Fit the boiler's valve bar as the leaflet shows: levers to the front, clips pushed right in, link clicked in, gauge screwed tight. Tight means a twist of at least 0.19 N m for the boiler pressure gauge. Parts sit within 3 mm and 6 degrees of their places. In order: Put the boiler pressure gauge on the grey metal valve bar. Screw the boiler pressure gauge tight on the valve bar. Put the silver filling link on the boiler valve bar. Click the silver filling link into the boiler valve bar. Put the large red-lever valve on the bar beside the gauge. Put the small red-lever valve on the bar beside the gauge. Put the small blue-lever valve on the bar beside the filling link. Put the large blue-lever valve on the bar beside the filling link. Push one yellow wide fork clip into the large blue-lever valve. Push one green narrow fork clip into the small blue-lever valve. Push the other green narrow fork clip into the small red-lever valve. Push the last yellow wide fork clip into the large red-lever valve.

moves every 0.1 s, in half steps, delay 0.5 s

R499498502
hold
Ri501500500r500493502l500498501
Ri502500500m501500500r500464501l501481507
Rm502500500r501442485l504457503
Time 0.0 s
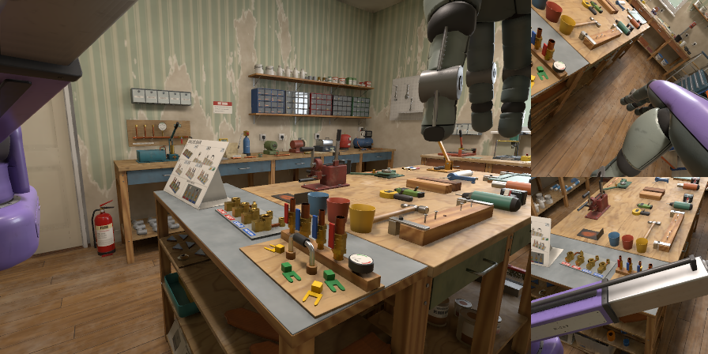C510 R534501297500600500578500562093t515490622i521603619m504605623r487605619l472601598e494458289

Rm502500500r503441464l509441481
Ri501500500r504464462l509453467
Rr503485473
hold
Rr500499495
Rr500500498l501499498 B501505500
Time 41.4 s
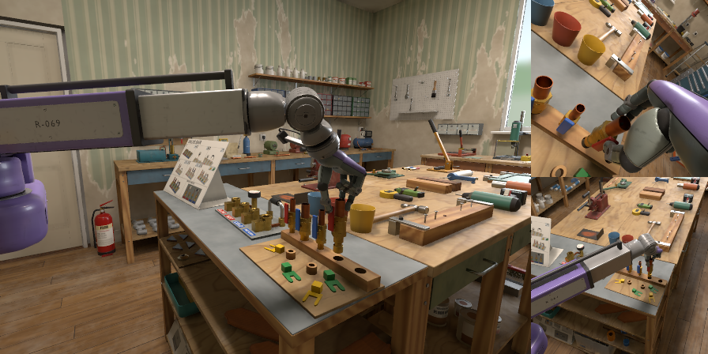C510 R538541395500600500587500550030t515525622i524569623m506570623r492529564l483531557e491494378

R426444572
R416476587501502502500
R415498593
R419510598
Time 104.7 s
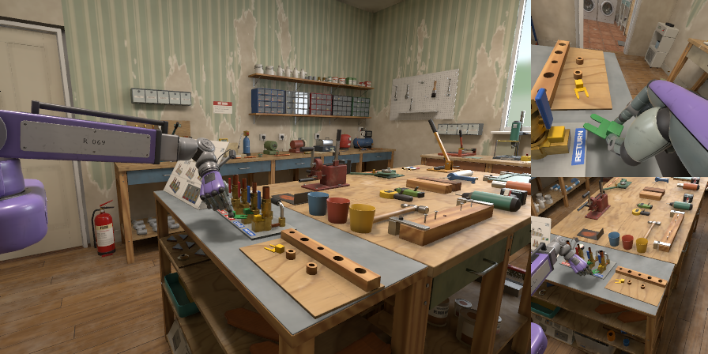C510 R469564453542590506519498402000t515535621i516563622m507533570r492529565l483531557e425518456

R492506541502480499500
R498502517
hold
hold
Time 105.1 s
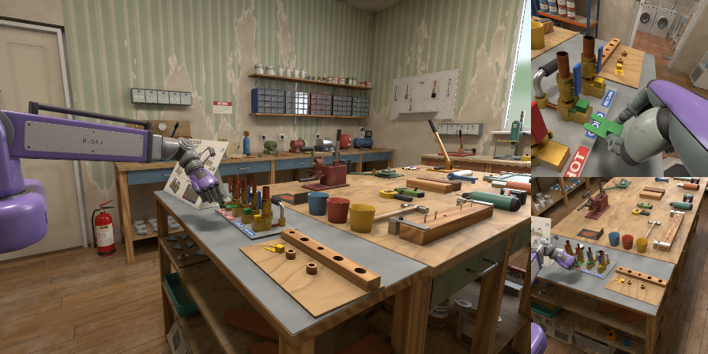C510 R462565473538590520550498414000t515535621i516563622m507533570r492529565l483531557e413519465

hold
hold
hold
R503500495
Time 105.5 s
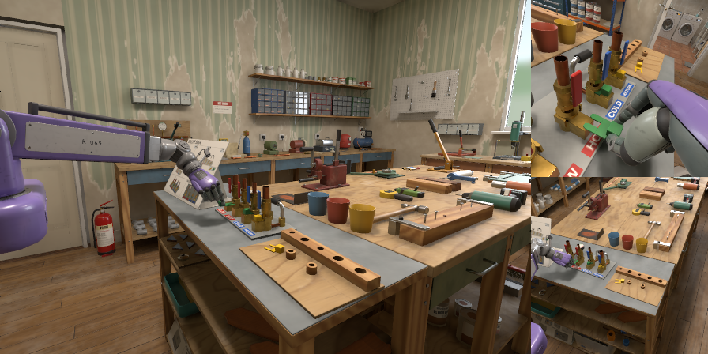C510 R461566479536590523558498418000t515535621i516563622m507533570r492529565l483531557e411520467

hold
hold
hold
R507504502499500502500
R512510505497502505500
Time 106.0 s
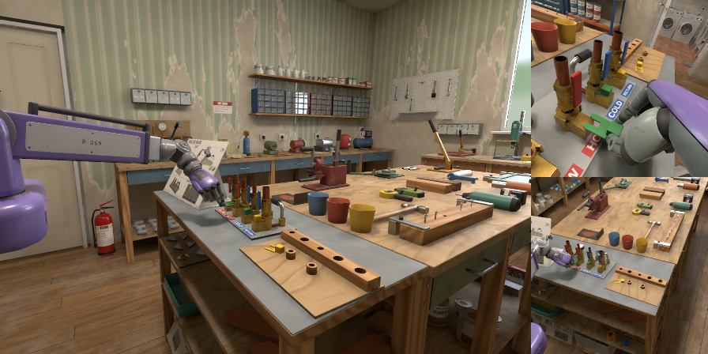C510 R462567479536590524558498418000t515535621i516563622m507533570r492529565l483531557e411520467

R519512509497504505500
R522510511499504504500
R524506512
R523500510
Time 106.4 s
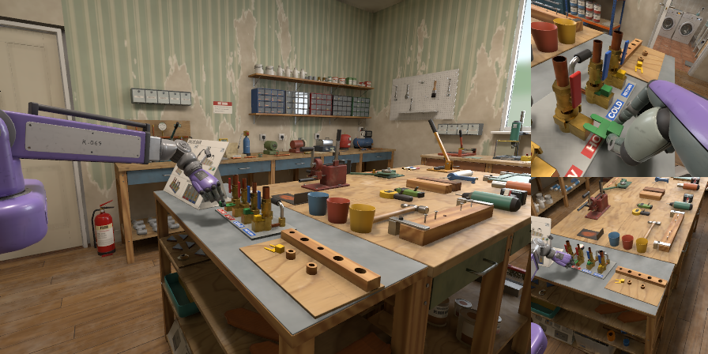C510 R462567479536590523558498418000t515535621i516563622m507533570r492529565l483531557e412520467

R525498510
R528498511
R528500513
R524500512
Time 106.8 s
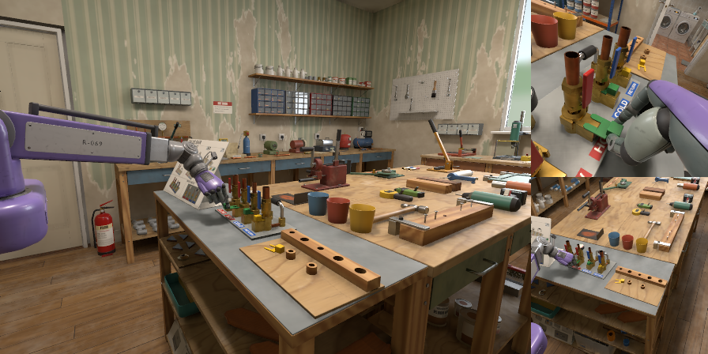C510 R467569482534592521556499417000t515535621i516563622m507533570r492529565l483531557e417521471

R519498509
R512498505
R506498500
hold
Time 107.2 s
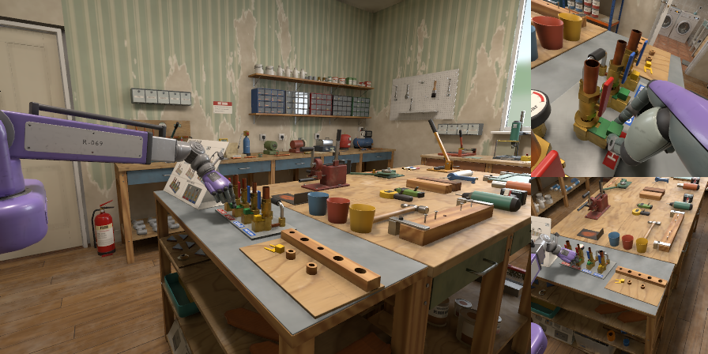C510 R472569484533592521556499417000t515535621i516563622m507533570r492529565l483531557e422521474

hold
R502498499t503511497i501491498
R502496499t501504499i500497499
Rt500500499i500501500r500500499
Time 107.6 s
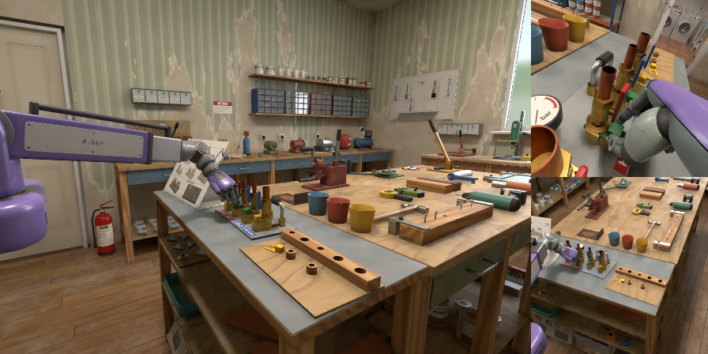C510 R474569486534592521556499417000t514535621i516563622m507533570r492529565l483531557e425522476

Rt500499500r500500501
Ri500501500r499500500
R501496498t501499500r500500499
R497486497t501498499i500503500r500500499
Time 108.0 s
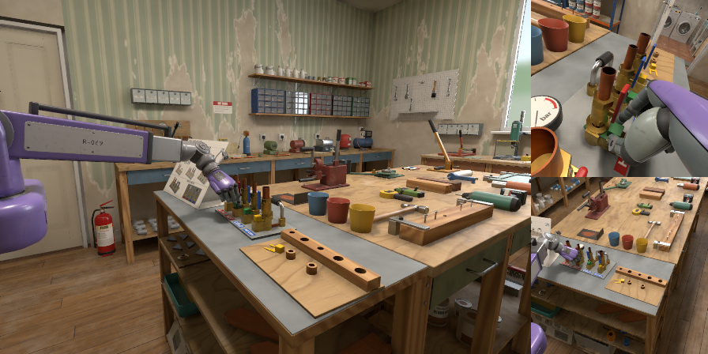C510 R474569486534592521556499417000t514534622i516564622m507533570r492529565l483531557e425521476

R492472492t501493500i500506501m500500504r500500503l500500503
R477456477498498501500i500505500m500501506r499501506l500500505
R471442462499496502500i500502500m500502511l500501509
R493418450501490502500m500502507l500501506
R526400443501484502500m499503505r500501503
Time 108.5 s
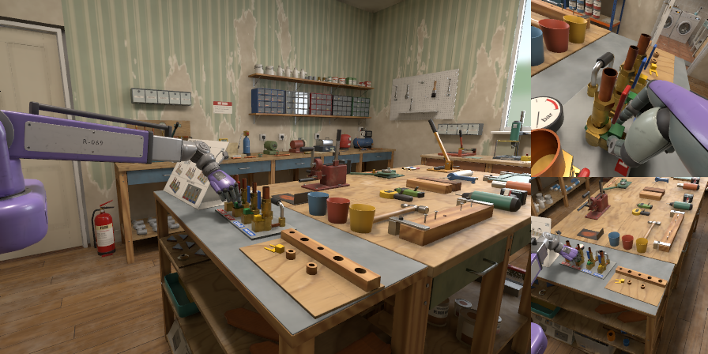C510 R475569486534592521556499417002t514532621i515565623m507533570r492529565l483531557e425520476

R553404434501474504500m499501503r500501503l500500502
R568420422503464505500m500501503r500501503l500501502
R580442410505454505500r500501503l500501502
R590462401505444505500m500501502r500501503l500501502
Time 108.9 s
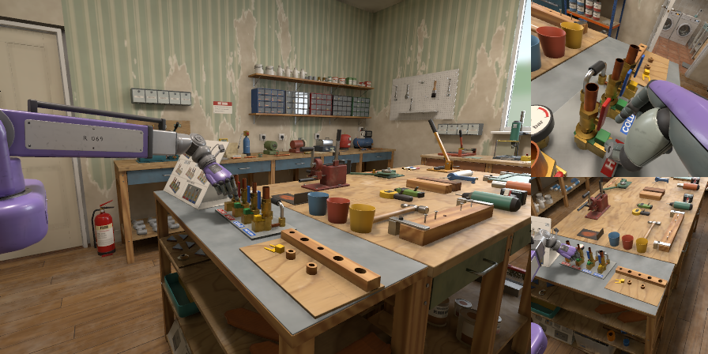C510 R470558481532592521558499418011t514526621i516570623m507534579r492530571l483531563e421510468

R592490397508434506500m500500503l500500504
R590516395508426506500l500500504
R584542397508422506500
R575562401507422504500
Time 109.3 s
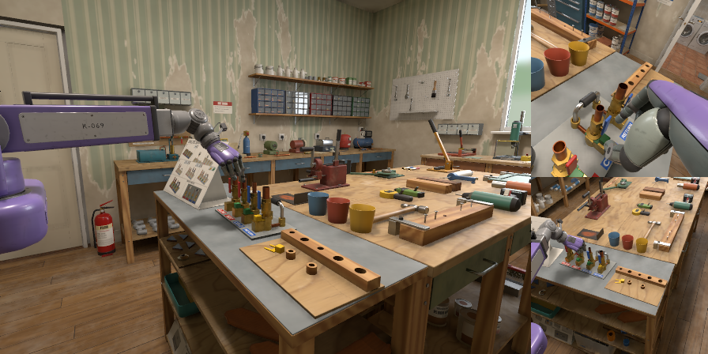C510 R482540467523593529574503433012t514526622i516570623m506536583r492531575l482532566e431495447

R567574403505420505500
R559578403504418507500
R549580404502418508500
R537580407500420506500
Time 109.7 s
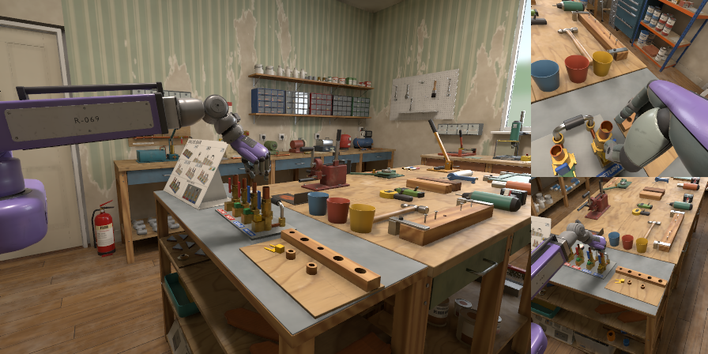C510 R499540447500592539597510476012t514526622i516570623m507536586r492532578l482532570e452496417

R525570423497432505500
R515556440497446505500
R506530467499470502500
R501510487
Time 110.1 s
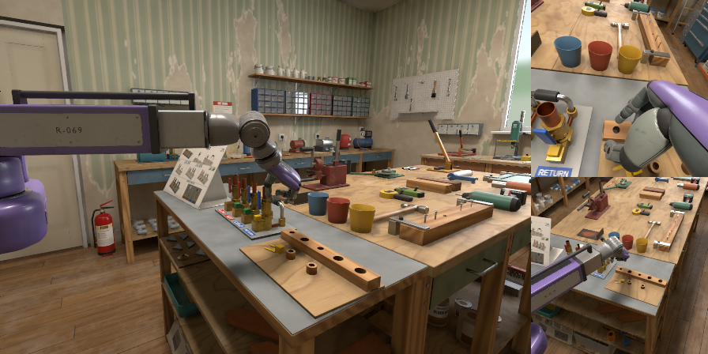C510 R512556427473590534593515534012t514526622i516570623m507536587r492532578l482532570e479509391

hold
hold
hold
hold
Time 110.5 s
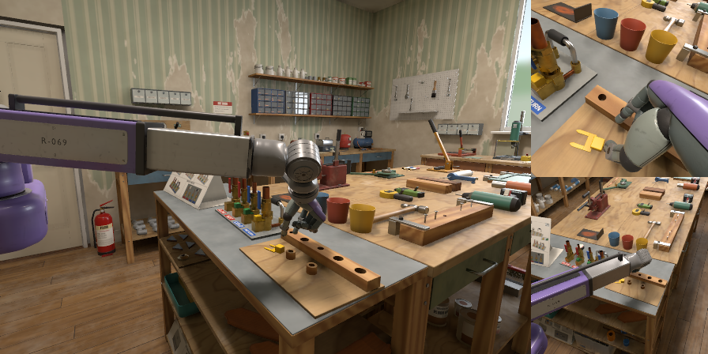C510 R516569411458589517568519571012t514526622i516570623m507536587r492532578l482532570e496519380

hold
R497498503
hold
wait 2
R492508502
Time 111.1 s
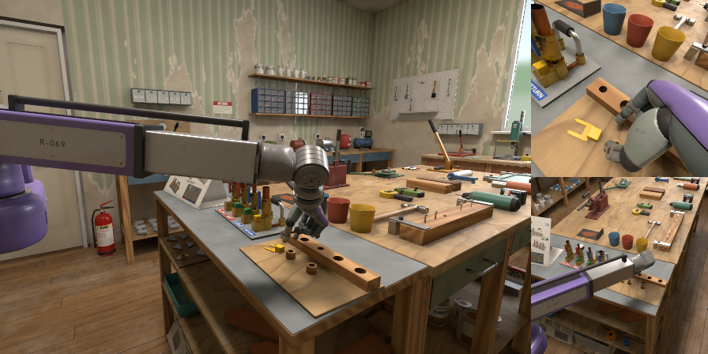C510 R516570411458589516567519572012t514526622i516570623m507536587r492532578l482532570e496519380

R485518506
R478528512498500501500
R477532514t501501500
R478528512t501504501i500496500
R484520509i500493499
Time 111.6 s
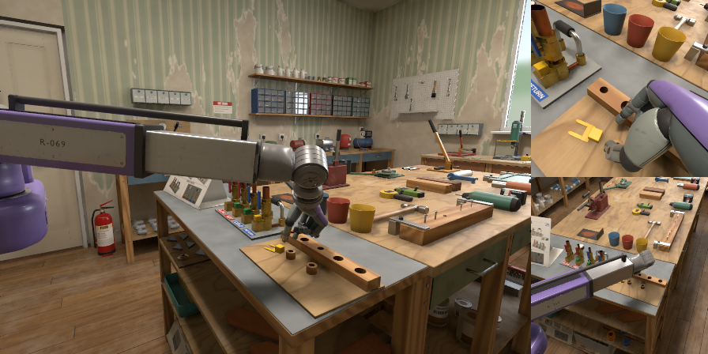C510 R516570411458589516567519572012t514526622i516570623m507536587r492532578l482532570e495519381

R489510505t500504500i500496499
Rt500505500i500498500
R496500501t500505500i500501501
hold
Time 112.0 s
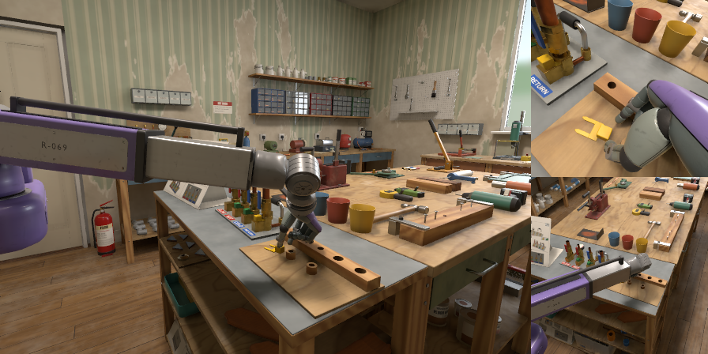C510 R512576414457589516567520571012t515526622i516569623m507536587r492532578l482532570e491524383

Rt500503499
Rt501508497i501494499m500499498r500499497l501500498
Rt501513494i502488497m500498496r500499496l501499496
Rt501513495i502487497m500498496r500499496l502499496
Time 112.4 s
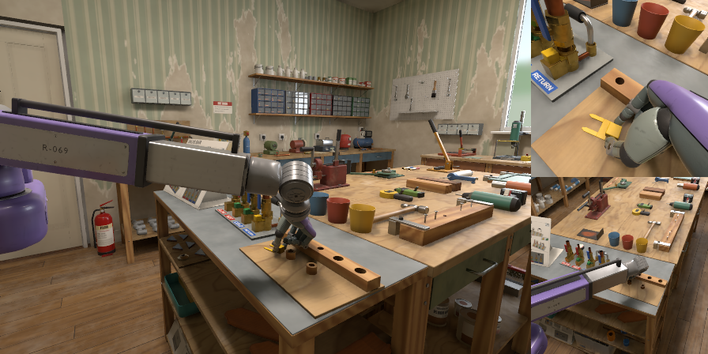C510 R510578414457589516567520571003t515532622i516564622m507536587r492532578l482532570e490526384

R500488500t500510497i501490498m500498496r500499496l502499496
R500476500t500505499i500494499m500498496r500499496l501500496
R498470501m500499496r500499496l501499496
R498470501m500499496r500499496l501500497
